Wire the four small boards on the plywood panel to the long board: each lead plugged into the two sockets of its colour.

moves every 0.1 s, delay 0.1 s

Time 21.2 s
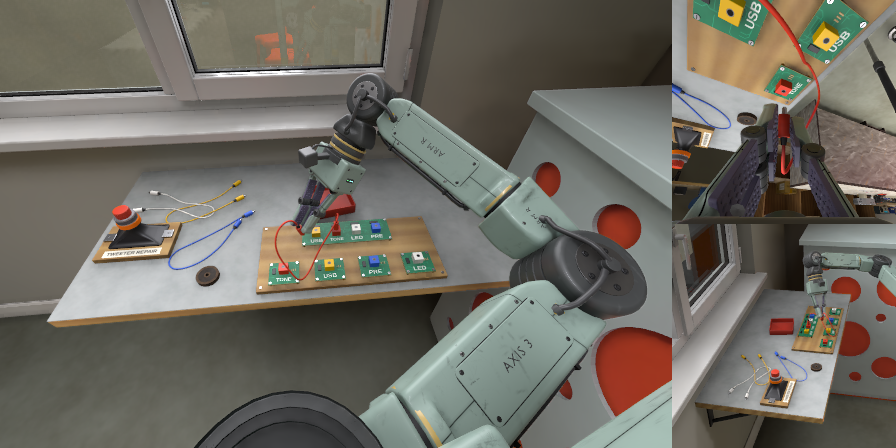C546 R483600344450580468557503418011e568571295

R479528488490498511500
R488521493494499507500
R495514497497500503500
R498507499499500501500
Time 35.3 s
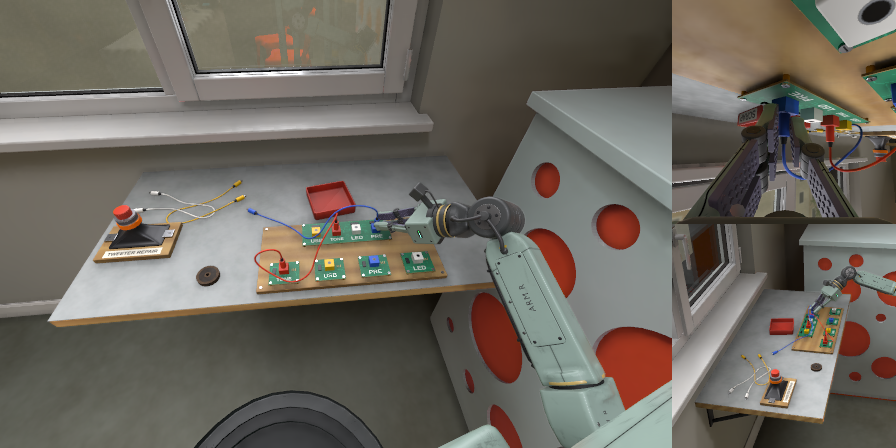C546 R527619366437557552439504421010e577612249

R499510501
R499506501
R499502501
R500499501
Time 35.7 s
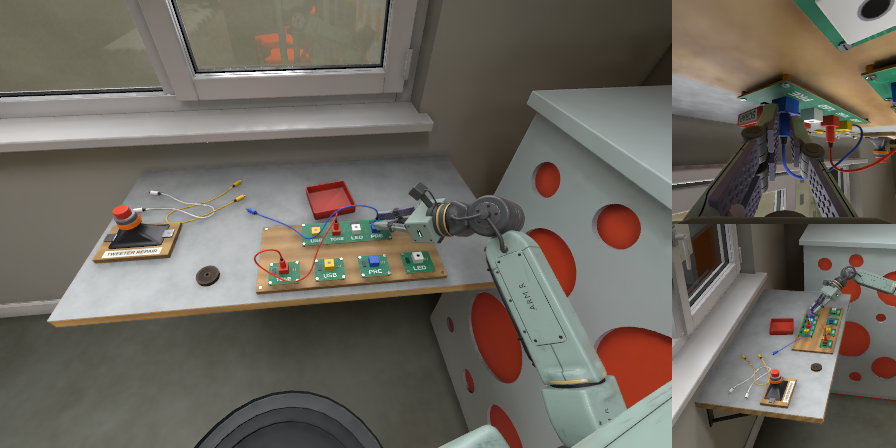C546 R527618365437559551439504421010e577611249

hold
hold
R500500500500500500514
R500501500
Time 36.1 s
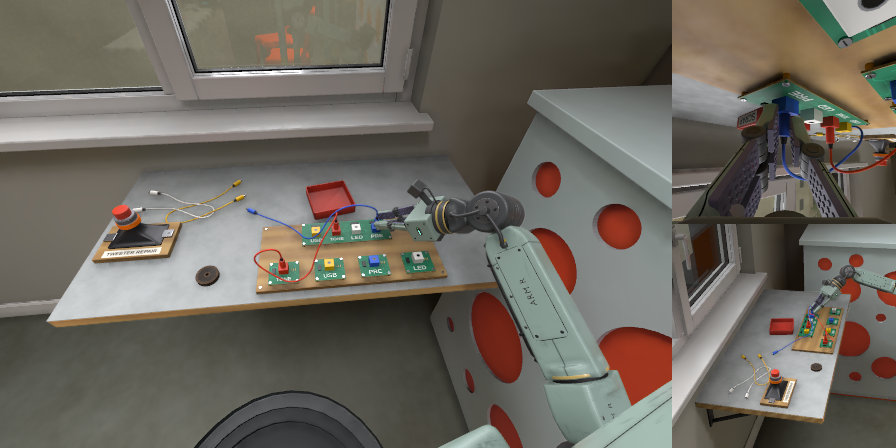C546 R527618365438560550439504421010e578609249

R500502500
hold
hold
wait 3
R505494496
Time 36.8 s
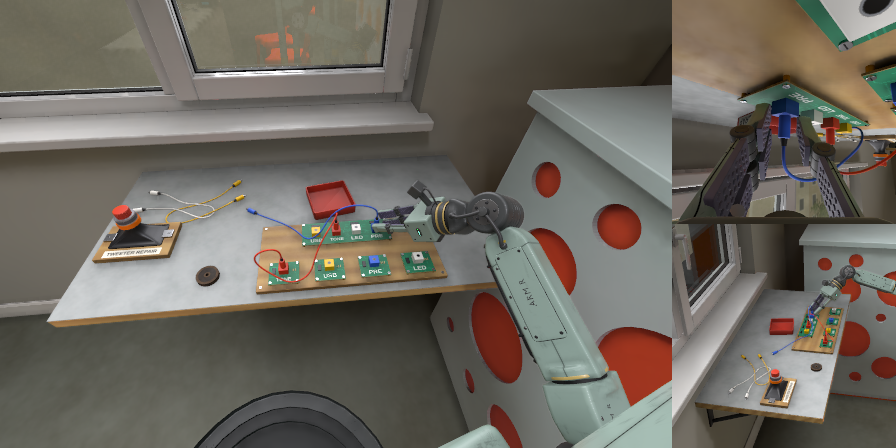C546 R527619365438560550439504421024e578609249

R512486490
R521473482
R521464479e503491488
R498460488501500497500e505484498
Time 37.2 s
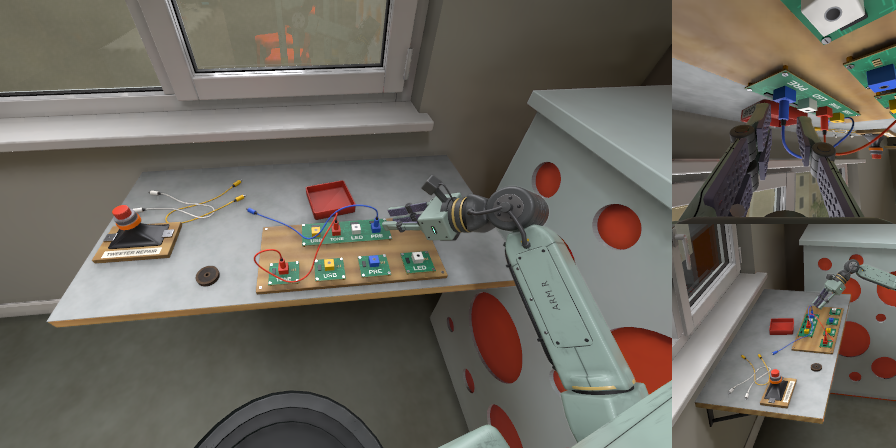C546 R534611360438560551439504421024e579607246

R468461501502500494506e507474514
R448470510502500492500
R441479513502501493500
R438487515502501493500
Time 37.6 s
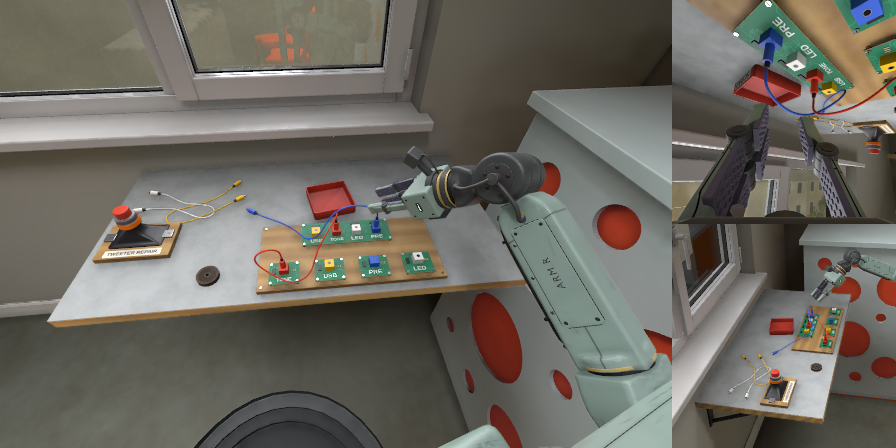C546 R520596360444565552439511421030e581597250

R437493516502501493500
R438500517503500494500
R438504516503500494500
R438509516502501494500
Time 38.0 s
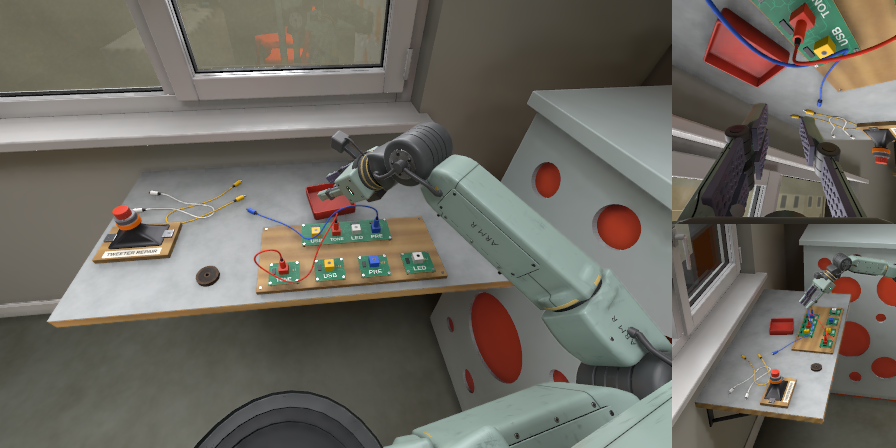C546 R493594367451568555440520422030e580583267

R440513516502501494500
R441518517502501494500
R441523517502501494500
R446528516502501493500
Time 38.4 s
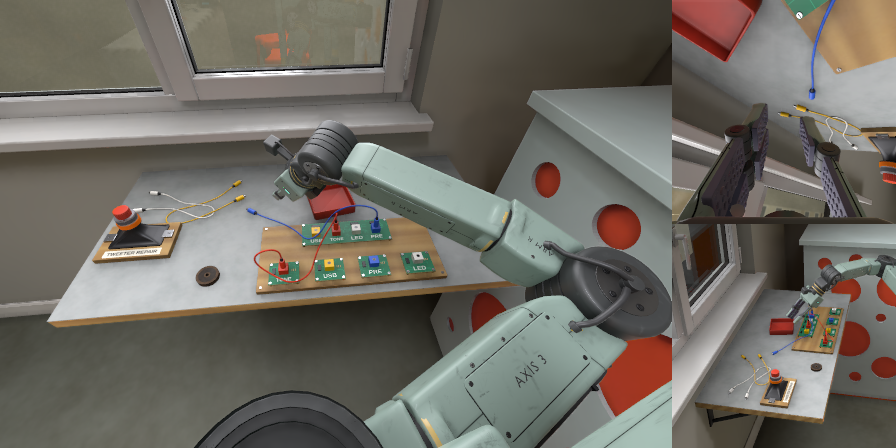C546 R468600374459571557441527424030e571572290

R450531515502500493500
R460531513502500494500
R473528510502501496500
R484522507501501497500
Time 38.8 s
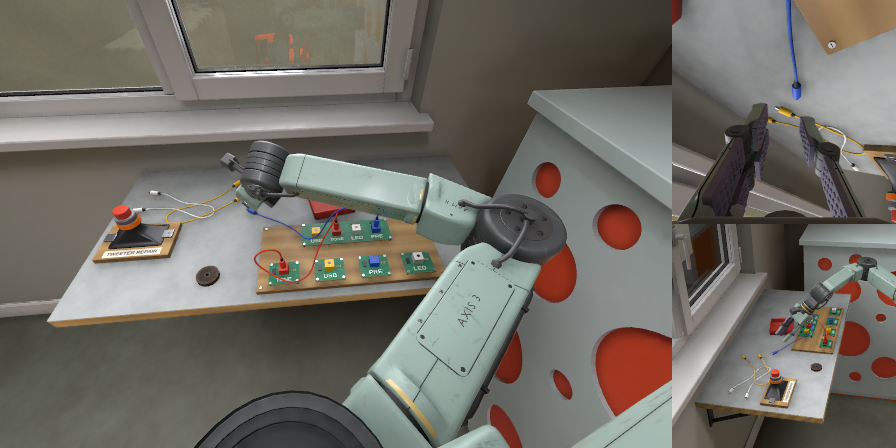C546 R449612380465573559444534425030e556570310

R491516504
R497508502500500499500
hold
hold
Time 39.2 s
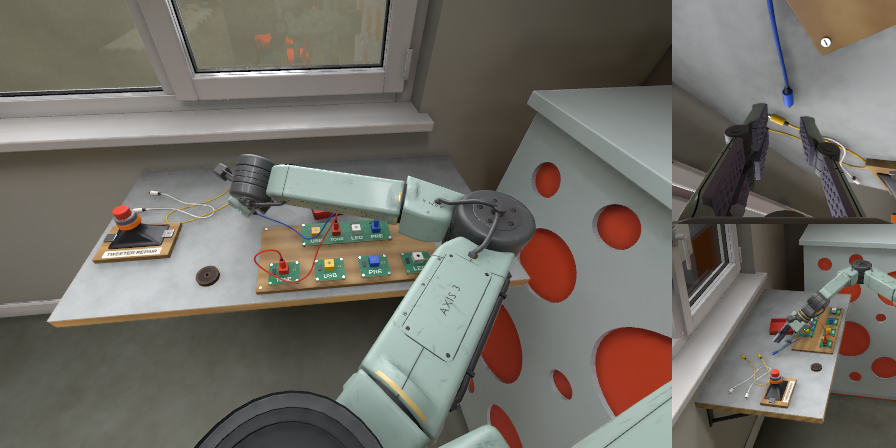C546 R445617381467573560444536425030e550573315

R500508504500496500500
R500515507500491500492
R499519508500492500500
R498517506500495500491
